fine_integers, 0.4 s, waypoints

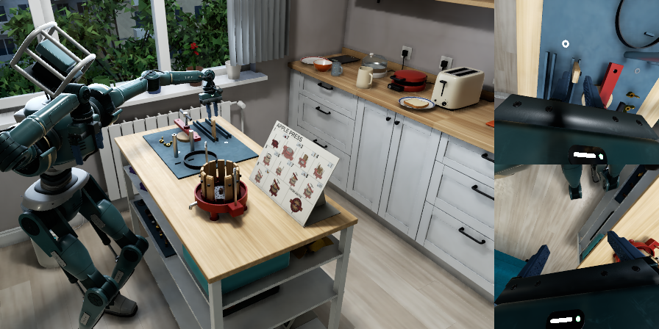R 249 -151 360, -1 0 -100, -1 100 0, 110. L 363 719 161, 13 -12 -98, -69 -72 0, 28. Base. Camera 1092 -1186 1000, -24 84 -49, 96 27 -1
24865,-15095,35984,181,-31356,43,11000,36270,71889,16061,28445,-11428,2570,2803,0,0,0

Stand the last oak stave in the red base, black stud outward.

24849,-15119,35962,177,-31353,43,11000,36177,71819,12018,28455,-11434,2532,2803,-2,-1,0
